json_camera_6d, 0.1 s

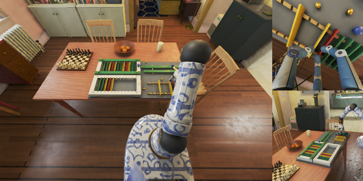R 328 -65 841, -8 54 84, 100 5 7, 22, tips 0 -19 147, 16 10 146, -16 9 147. Base. Head 0 57. Camera 783, 0 -54 -84
{"arm": {"position": [0.328, -0.065, 0.841], "rotation": [0.002, -0.841, 0.541, 0.996, 0.047, 0.069], "gripper": 0.022, "thumb": [0.000, -0.019, 0.147], "index": [0.016, 0.010, 0.146], "middle": [-0.016, 0.009, 0.147]}, "base": [0.000, 0.000, 0.000], "head": [-0.001, 1.002]}

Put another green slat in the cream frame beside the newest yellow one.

{"arm": {"position": [0.373, -0.059, 0.845], "rotation": [0.003, -0.840, 0.542, 1.000, 0.013, 0.015], "gripper": 0.022, "thumb": [0.000, -0.020, 0.147], "index": [0.017, 0.010, 0.147], "middle": [-0.016, 0.009, 0.147]}, "base": [0.000, 0.000, 0.000], "head": [-0.001, 1.000]}
